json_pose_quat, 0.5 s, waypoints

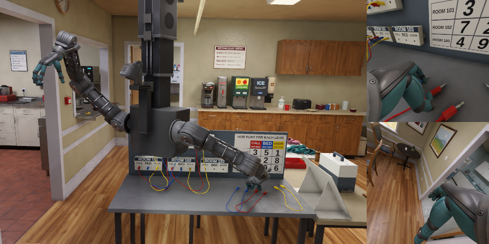R 470 -252 739, 0 0 -100, 100 0 0, 96, tips 15 -12 123, 21 106 124, 4 106 125, -13 107 122. L -502 442 29, -48 12 -87, 24 97 0, 15, tips 17 -26 106, 17 -68 108, 7 -44 74, -10 -40 66. Base. Camera 1198 952 812, -82 -53 -19, -55 84 3
{"right": {"position": [0.470, -0.252, 0.739], "rotation": [0.000, 0.707, 0.707, 0.001], "gripper": 0.096, "thumb": [0.015, -0.012, 0.123], "index": [0.021, 0.106, 0.124], "middle": [0.004, 0.106, 0.125], "ring": [-0.013, 0.107, 0.122]}, "left": {"position": [-0.502, 0.442, 0.029], "rotation": [0.253, -0.116, -0.960, -0.031], "gripper": 0.015, "thumb": [0.017, -0.026, 0.106], "index": [0.017, -0.068, 0.108], "middle": [0.007, -0.044, 0.074], "ring": [-0.010, -0.040, 0.066]}, "base": [0.000, 0.000, 0.000]}

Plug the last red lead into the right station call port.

{"right": {"position": [0.470, -0.253, 0.739]}, "left": {"position": [-0.523, 0.447, 0.001], "rotation": [0.253, -0.116, -0.960, -0.032], "gripper": 0.014, "thumb": [0.017, -0.026, 0.107]}}
